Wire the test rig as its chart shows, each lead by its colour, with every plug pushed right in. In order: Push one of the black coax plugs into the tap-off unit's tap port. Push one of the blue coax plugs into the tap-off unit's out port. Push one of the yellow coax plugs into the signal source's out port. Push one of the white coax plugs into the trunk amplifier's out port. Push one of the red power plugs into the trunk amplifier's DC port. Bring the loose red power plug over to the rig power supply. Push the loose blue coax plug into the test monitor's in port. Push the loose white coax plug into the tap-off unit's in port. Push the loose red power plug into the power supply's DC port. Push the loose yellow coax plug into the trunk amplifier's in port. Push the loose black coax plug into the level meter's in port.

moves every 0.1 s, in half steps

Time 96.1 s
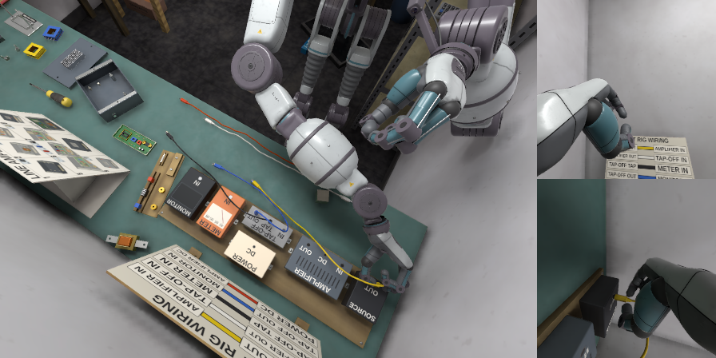C571 R581693232469546417593496463005t524540633i527577635m509554593e499645369 L540589290429552454504569572005t524460633i527423635m508446593e658664349

hold
Rt500503500i500495500
Rt500503500i500496500
Ri499500500
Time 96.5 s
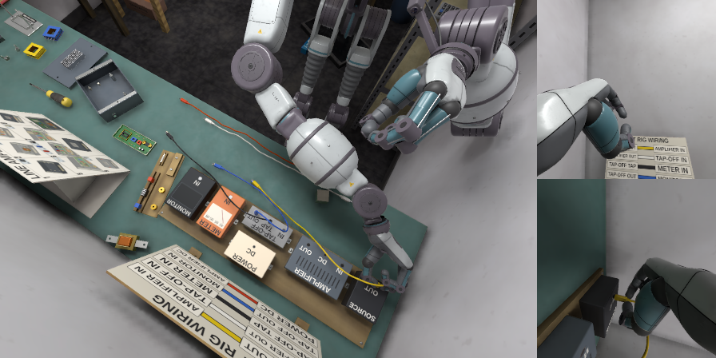C571 R581693232469546417593496463000t524543634i527572636m509554593e499645369 L540589290429552454504569572005t524460633i527423635m508446593e658664349

Rt500500499i500499499
Rt500505497i501494497m500500497
Rt501509494i502489494m500499496
Rt502513494i503487494
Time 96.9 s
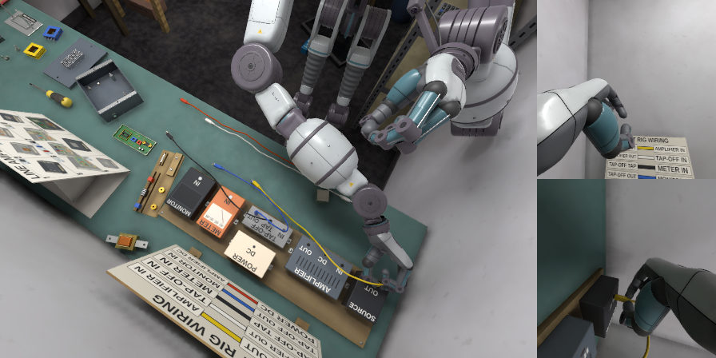C571 R581693232469546417593496463000t524545632i527570634m509554590e499645369 L540589290429552454504569572005t524460633i527423635m508446593e658664349

Ri502488494m500500496
Rt502513494i502488494m500500496
R500504500i502487493m500500496
R500508500t502513494m500500496
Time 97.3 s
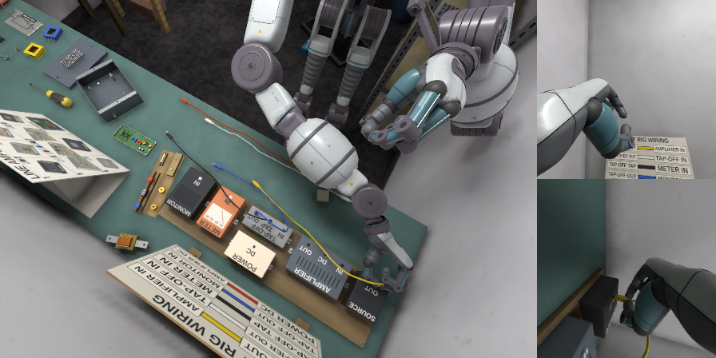C571 R581693232469546417593496463000t524546632i527569634m509554585e499645369 L540589290429552454504569572005t524460633i527423635m508446593e658664349

R500512500m500500496
R498516499
R496518498m500501497
R496522498
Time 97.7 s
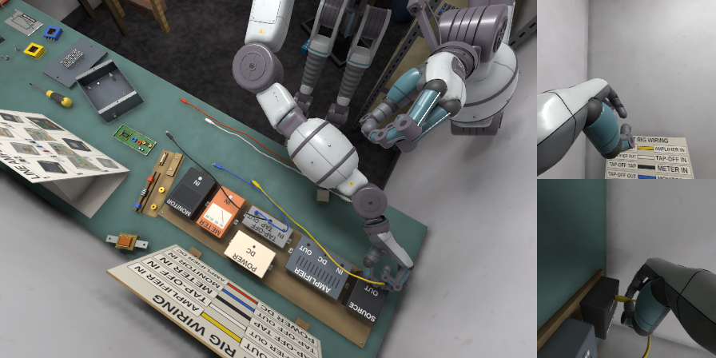C571 R581694232470546416593496464000t522546632i527570634m509554581e500645369 L540589290429552453504569572005t524460633i527423635m508446593e658664349

R496524498
R495528497m500501498
R494530499
R494534499
